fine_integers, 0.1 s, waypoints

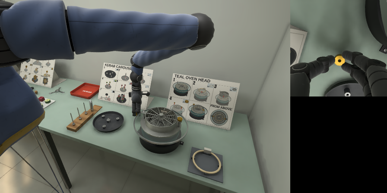R 651 -320 50, -2 0 -100, -94 -35 2, 14, tips 0 -20 176, 15 17 178, -15 18 177. Base. Camera -156 -699 725, 79 31 -53, 37 -93 0
65101,-32037,5013,25739,-17835,-232,1419,0,-1964,17630,1517,1659,17777,-1517,1750,17745,0,0,0

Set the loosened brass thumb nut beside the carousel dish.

65101,-32037,2213,24374,-19836,-198,0,0,-1001,17257,1517,884,17480,-1517,963,17470,-3,-9,-9
